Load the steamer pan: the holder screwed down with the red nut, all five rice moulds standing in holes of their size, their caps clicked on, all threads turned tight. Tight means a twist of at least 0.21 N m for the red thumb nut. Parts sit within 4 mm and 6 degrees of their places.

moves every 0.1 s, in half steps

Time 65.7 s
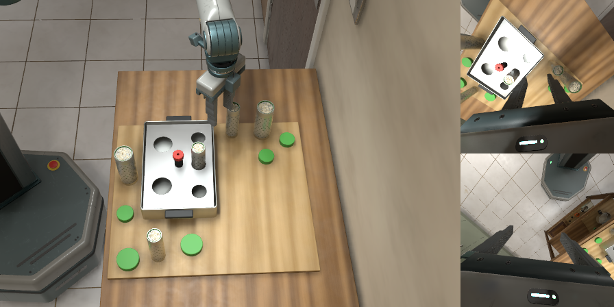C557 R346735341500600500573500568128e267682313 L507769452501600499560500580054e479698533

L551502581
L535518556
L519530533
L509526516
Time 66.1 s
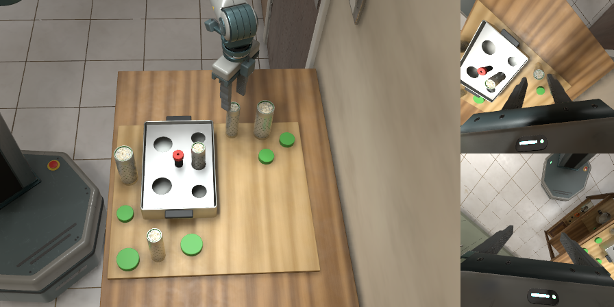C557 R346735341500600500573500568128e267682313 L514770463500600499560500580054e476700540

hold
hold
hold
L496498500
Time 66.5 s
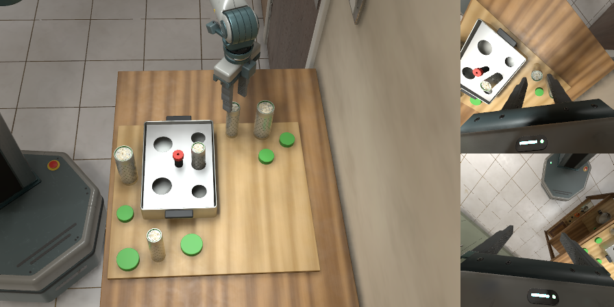C557 R346735341500600500573500568128e267682313 L515773464501600500560500580054e476700540

hold
L496508500
L497522502
L497542502
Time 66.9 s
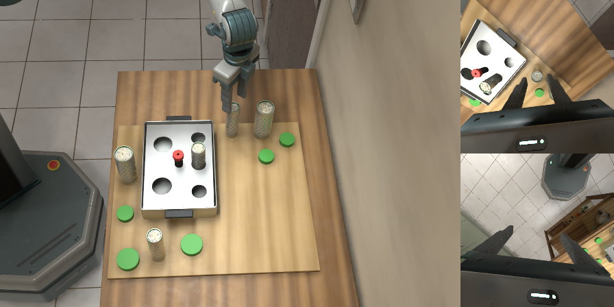C557 R346735341500600500573500568128e267682313 L515775464501600500560500580054e476701540

L498560501
L498564501
L498556501
L498538501
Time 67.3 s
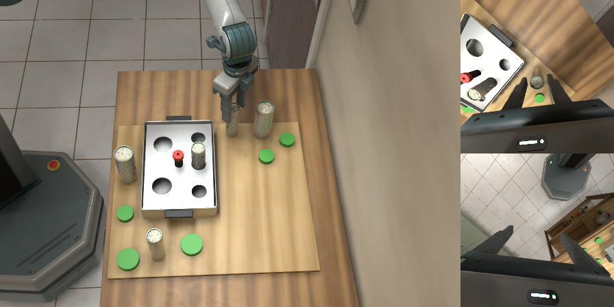C557 R347735341500600500573500568128e267682313 L515786464501600500560500580054e477704540

hold
L497506499
hold
L497498499500500500460
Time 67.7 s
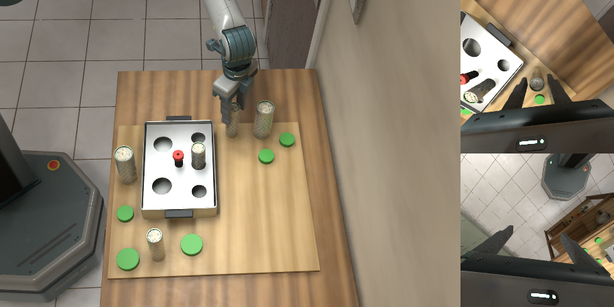C557 R346735341500600500573500568128e267682313 L515788464501600500560500580054e477704540

L498498501500500500460
L498498501500500500460
L498498501500500500490
L498498501500500500490
L498498501500500500490
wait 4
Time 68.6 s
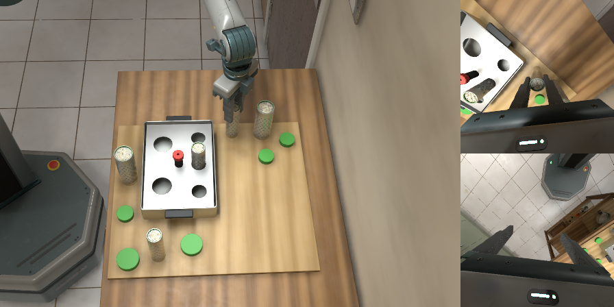C557 R346735341500600500573500568128e267682313 L515788464501600500560500580035e477704539

L496474500
L493450500
L488414495e498474501
L482392492e498466501
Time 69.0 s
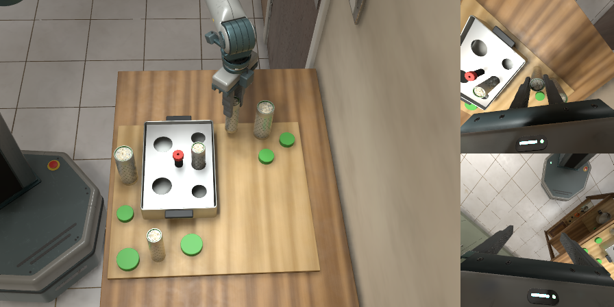C557 R347735341500600500573500568128e267682313 L514779463501600500560500580035e476703540

L472388488
L462402482
L445432472
L427460461
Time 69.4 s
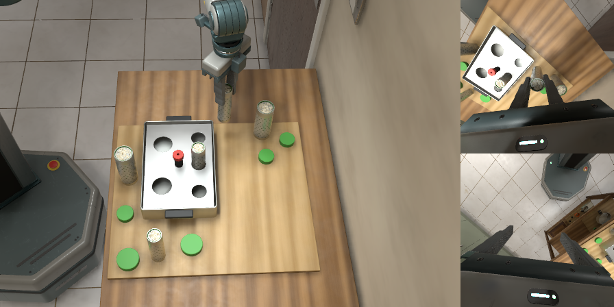C557 R346735341500600500573500568128e267682313 L507764460501600500560500580035e476698540

L411484454
L408498452
L424514460
L447524473
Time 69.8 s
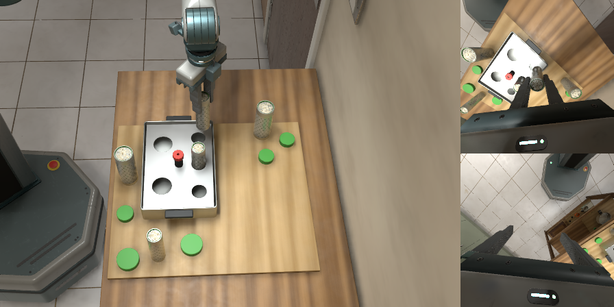C557 R346735341500600500573500568128e267682313 L494764453501600500560499580035e478697537

L471522486
hold
L495502499
hold
hold
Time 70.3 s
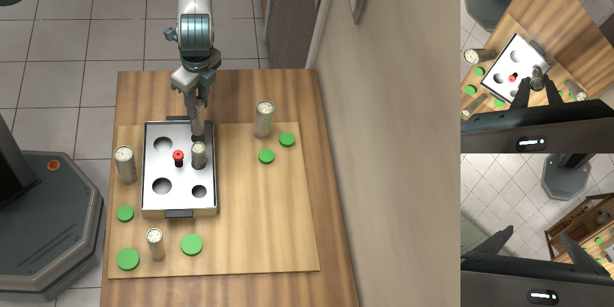C557 R347735341500600500573500568128e267682313 L491767451501600500560500580035e478698536

L498512501
L500528500
L500540500
L500544500e502506496
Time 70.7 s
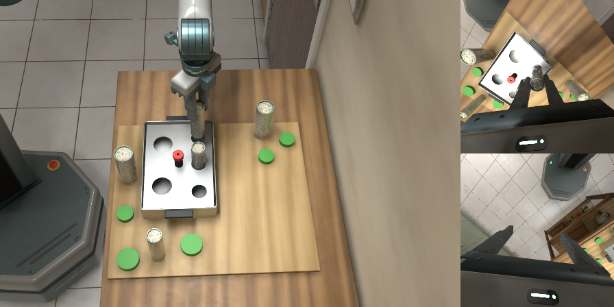C557 R346735341500600500573500568128e267682313 L491771451500600500560500580035e478700536

L498542501
L498540501
L497546502
L498550501
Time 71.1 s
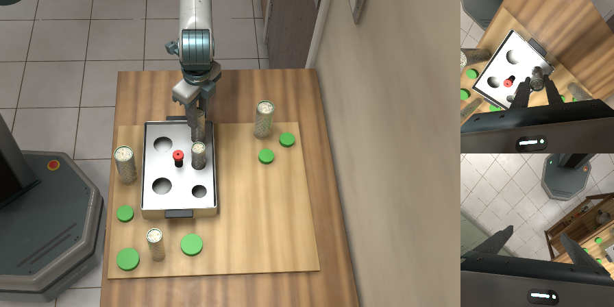C557 R346735341500600500573500568128e267681313 L491777451500600500560500580035e479701535

L498550501
L498540501
L498524501
L498510501
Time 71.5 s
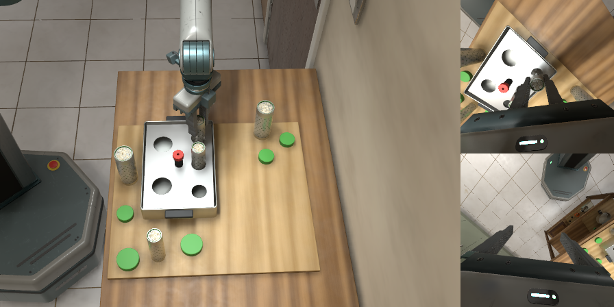C557 R347735341500600500573500568128e267681313 L491786451501600500560500580035e479703534

hold
hold
L498500501500500500515
hold
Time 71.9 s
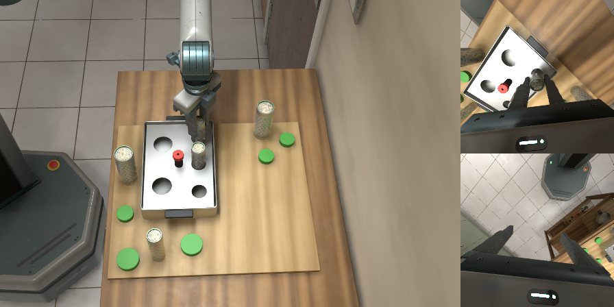C557 R346735341500600500573500568128e267681313 L491787451501600500560500580050e479704534

hold
hold
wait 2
L497472499
L498446501
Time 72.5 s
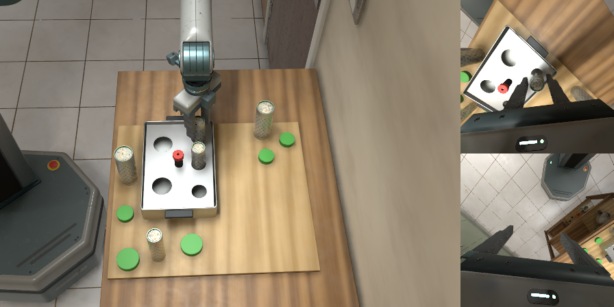C557 R346735341500600500573500568128e267681313 L491786451501600500560500580050e479703534

L506422503500498500500
L518416508500496500500
L547432517500488500500
L578450524500482500505e498480501
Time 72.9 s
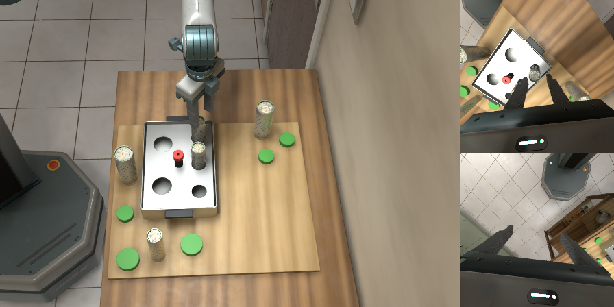C557 R346735341500600500573500568128e267681313 L495773452501600500558500581050e478700536

L607468533500476500500
L624476539500472500510
L631480543500470500500
L632482542501470497504
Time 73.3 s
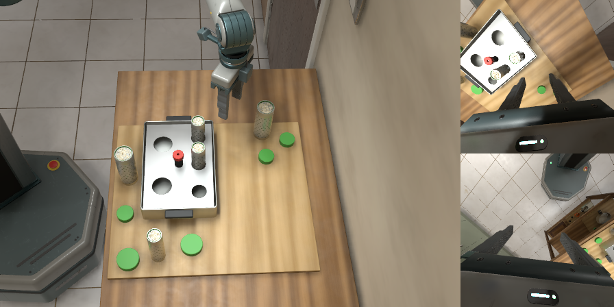C557 R346735341500600500573500568128e267682313 L514769458500600499545501589064e478699535

L621490539501472497500
L605500534501476497500
L574518524501482497500
L543530515
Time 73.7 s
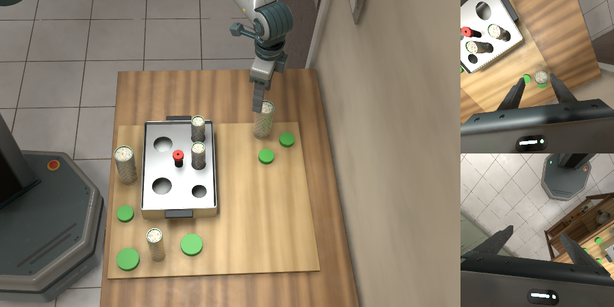C557 R347735341500600500573500568128e267682313 L532768463500600499533501595068e480699530

L518528508501494497500
hold
hold
hold
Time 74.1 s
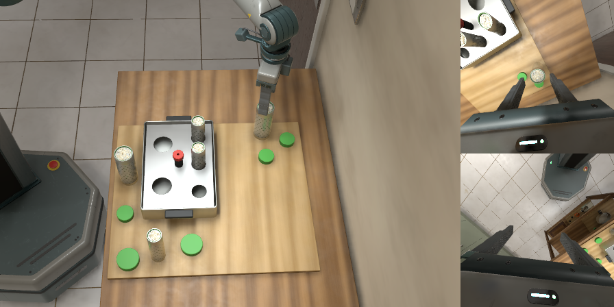C557 R347735341500600500573500568128e267682313 L536773464500600500529500596068e480700530

hold
L498514501
L498532501
L498554501
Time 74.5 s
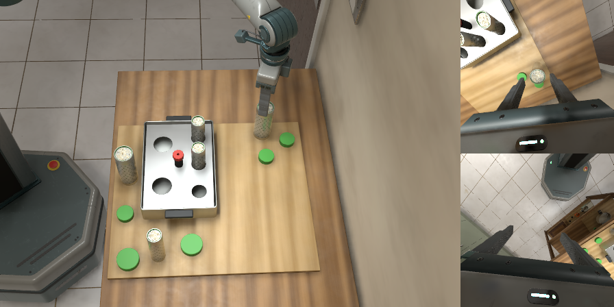C557 R346735341500600500573500568128e267682313 L536775464501600500529500596068e480701530

L500566500
L498562501e506516490
L498548501e504510491
L498528501
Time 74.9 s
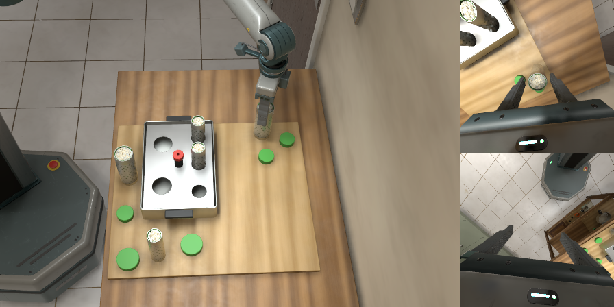C557 R347735341500600500573500568128e267682313 L536785464500600500529500596068e481704528

hold
hold
L497498502500500500460
L496498500500500500460
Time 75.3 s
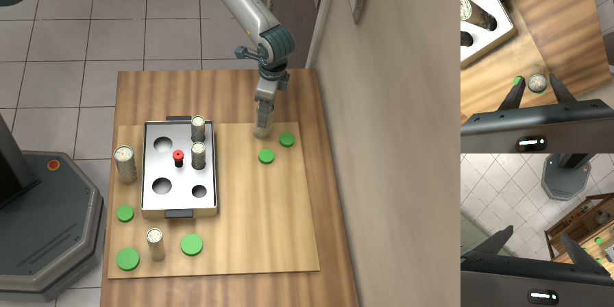C557 R346735341500600500573500568128e267682313 L536787464501600500529500596050e481704528

L496498500500500500460
L497498499500500500490
L498498501500500500490
L498498501500500500490
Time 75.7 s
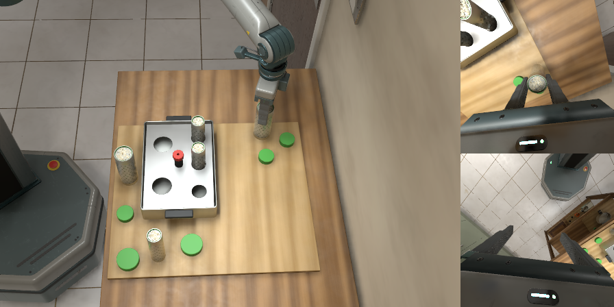C557 R346735341500600500573500568128e267682313 L536787464501600500529500596047e481704528

hold
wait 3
L490474499
L479448496
L456416488
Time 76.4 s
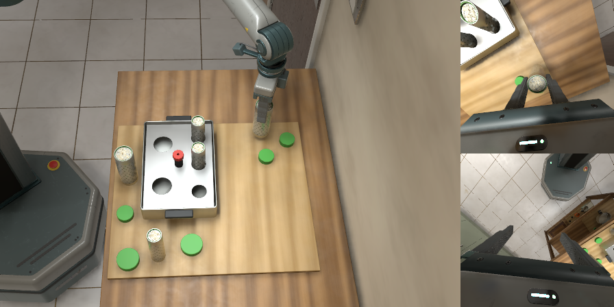C557 R347735341500600500573500568128e267682313 L535783464501600500529500596047e481703529

L434396482
L418388478
L410386476
L407388475
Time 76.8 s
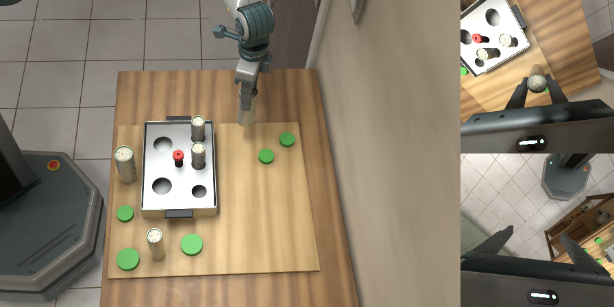C557 R346735341500600500573500568128e267682313 L522765460502600500529500596047e479699535

L405390476e496466505
L404398474e497466502
L400408474e498468497
L388434470e500478496
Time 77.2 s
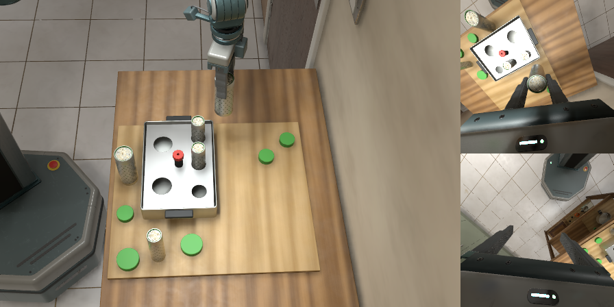C557 R346735341500600500573500568128e267682313 L506749456502600500529500596047e477693536

L377460467e502486492
L366484464e504486484
L363498463
L377518467
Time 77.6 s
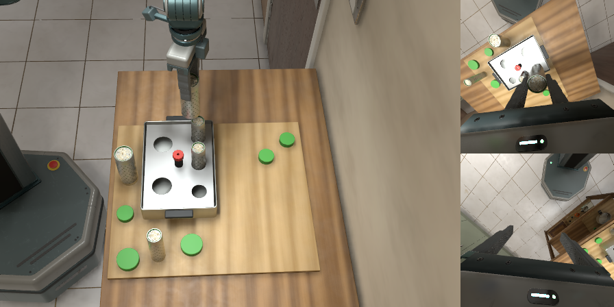C557 R346735341500600500573500568128e267682313 L484746450502600500529499596047e478691535

L394538471
L413570476
L429594481
L449594488
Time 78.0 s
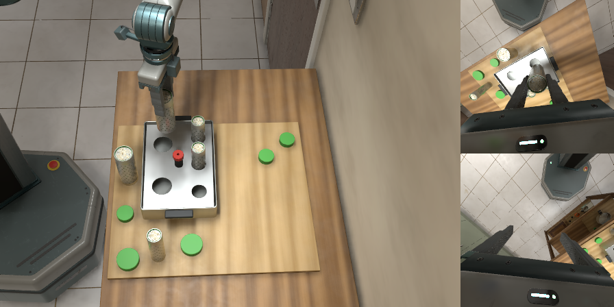C557 R346735341500600500573500568128e267682313 L470758447501600500529499596047e479693531

L468576493
L483546498e503510494
hold
L496504500
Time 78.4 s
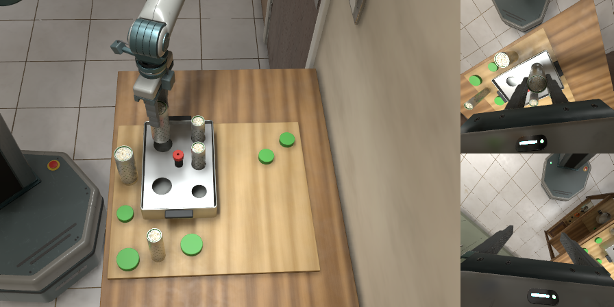C557 R346735341500600500573500568128e267682313 L467766446501600500529500596047e480696530

hold
hold
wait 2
L498512501
L500528500
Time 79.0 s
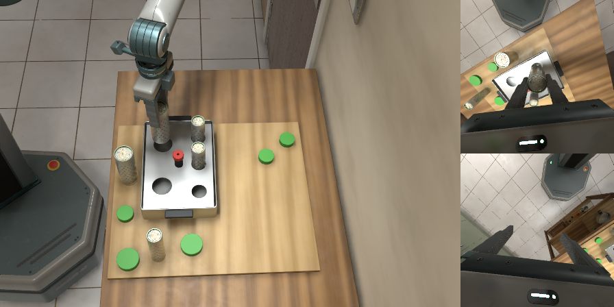C557 R346735341500600500573500568128e267682313 L467767446501600500529500596047e480696530

L500540500
L502544499
L500542500
L498540501
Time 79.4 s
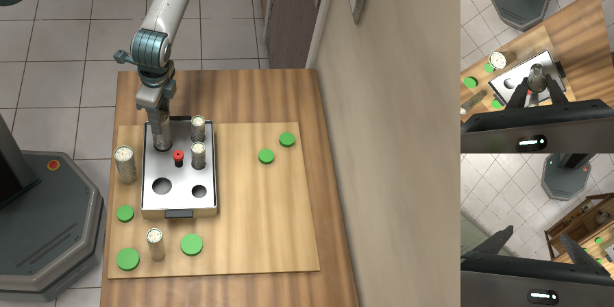C557 R346735341500600500573500568128e267682313 L468775446501600500529500596047e480699529

L498544501
L498550501
L498550501
L498542501
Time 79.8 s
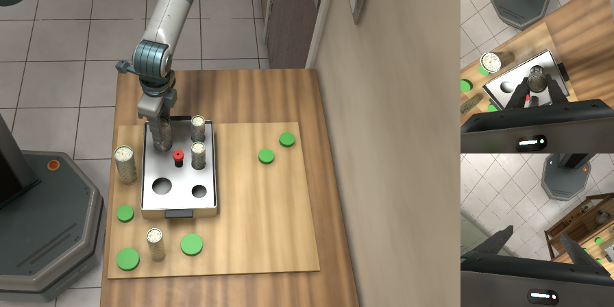C557 R346735341500600500573500568128e267682313 L468783446501600500529500596047e481702529

L498526501
L498510501
hold
hold
hold
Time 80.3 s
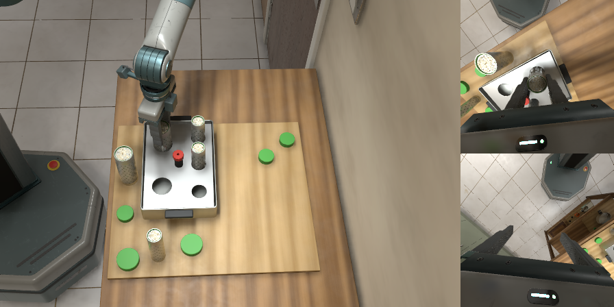C557 R346735341500600500573500568128e267682313 L468786445501600500529500596047e481704528

L498500501500500500515
hold
hold
hold
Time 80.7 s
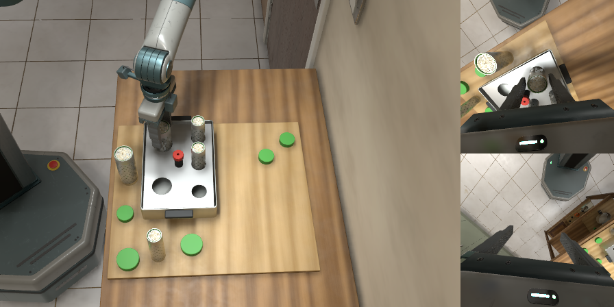C557 R346735341500600500573500568128e267682313 L468787445501600500529500596062e481704528

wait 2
L498476501
L497452499e500478500
L494428497e500468500
L483420491
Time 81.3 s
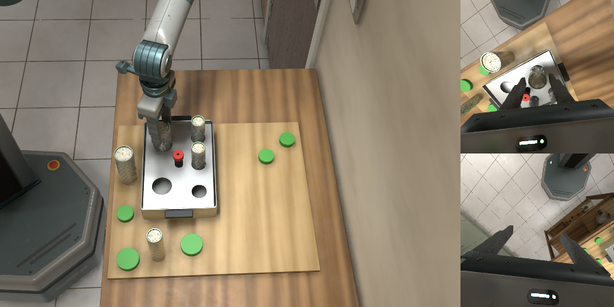C557 R347735341500600500573500568128e267681313 L468780445501600500529500596062e481701529

L463430473
L445446453500500500503
L425462434
L412474424500500500503e521478389
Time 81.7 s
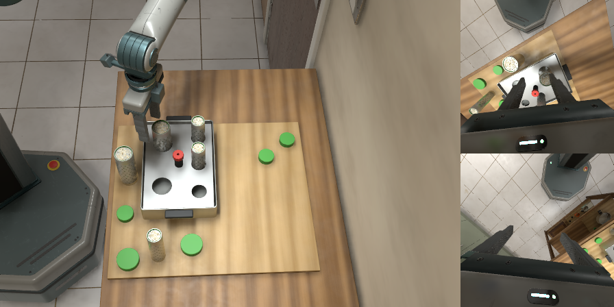C557 R346735341500600500573500568128e267682313 L460770439501600500529500596065e483697521

L414486427e517482384
L425498437e511486399
L446516457
L467528475
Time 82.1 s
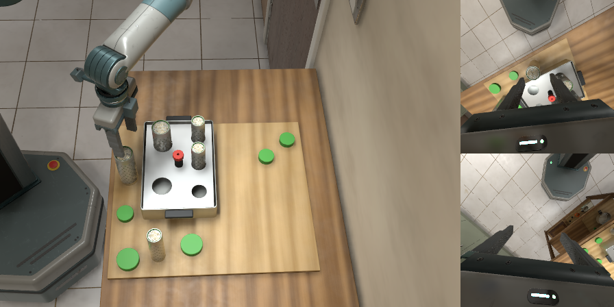C557 R346736341500600500573500568128e267682313 L447770427501600500529500596068e485694503

L485524490
L495514499
hold
hold
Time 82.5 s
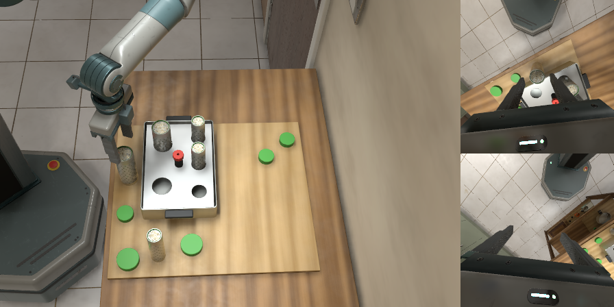C557 R346735341500600500573500568128e267682313 L445773426501600500529500596068e485696500

hold
L500516500
L501534502
L501556502
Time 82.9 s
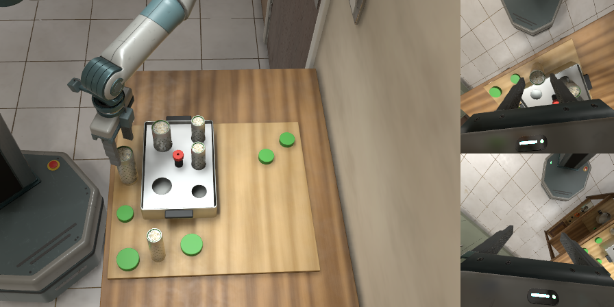C557 R346735341500600500573500568128e267682313 L446777426501600500529500596068e485697500

L501566502
L501562502
L499548503
L499528503
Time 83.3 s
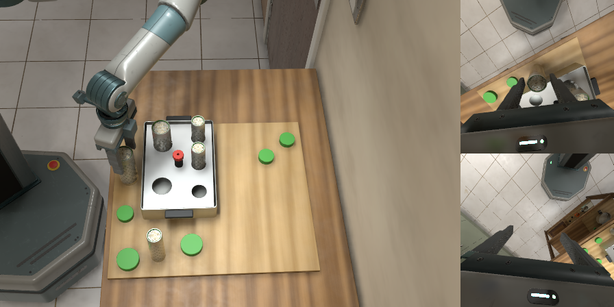C557 R346735341500600500573500568128e267682313 L446786426501600500529500596068e485703500

L498512501
hold
L498500501500500500460
L498498501500500500460
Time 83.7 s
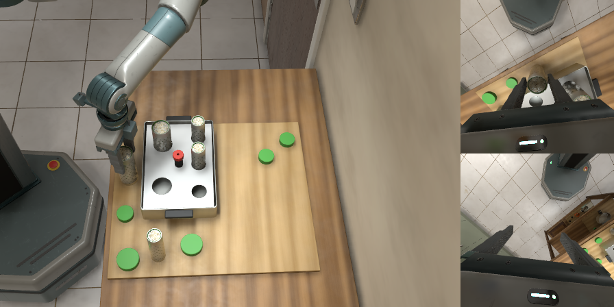C557 R346735341500600500573500568128e267682313 L446788426501600500529500596047e485704499

L499498503500500500460
L499498503500500500490
L499498503500500500490
L498498501500500500490
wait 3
